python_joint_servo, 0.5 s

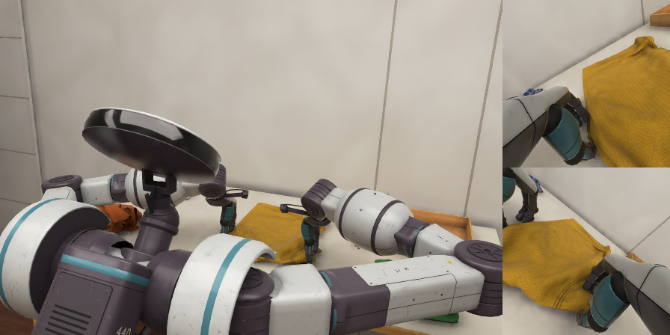R joints 128 55 -87 119 61 -69 55, 750 -151 831, 1 0 -100, 97 24 1, 44, tips 21 26 153, 30 90 155, 6 91 154. L joints 119 46 -78 117 50 -94 82, 766 140 829, 1 0 -100, -96 -26 -1, 44, tips 21 -26 153, 30 -90 154, 6 -90 154. Torso joints 232. Base. Camera -482 -473 1487, 88 37 -30, 40 -92 3
right.servo_j([2.226, 0.956, -1.520, 2.073, 1.056, -1.200, 0.961])
right.gripper.move(0.044)
right.move_thumb(0.021, 0.026, 0.153)
right.move_index(0.030, 0.090, 0.155)
right.move_middle(0.006, 0.091, 0.154)
left.servo_j([2.084, 0.798, -1.353, 2.041, 0.866, -1.636, 1.426])
left.gripper.move(0.044)
left.move_thumb(0.021, -0.026, 0.153)
left.move_index(0.030, -0.090, 0.154)
left.move_middle(0.006, -0.090, 0.154)
torso.move(0.232)
base.move(0.000, 0.000, 0.000)

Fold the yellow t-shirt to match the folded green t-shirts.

right.servo_j([2.209, 0.953, -1.523, 2.069, 1.040, -1.191, 0.964])
right.move_index(0.030, 0.091, 0.154)
left.servo_j([2.064, 0.798, -1.360, 2.038, 0.846, -1.623, 1.430])
left.move_middle(0.006, -0.089, 0.154)
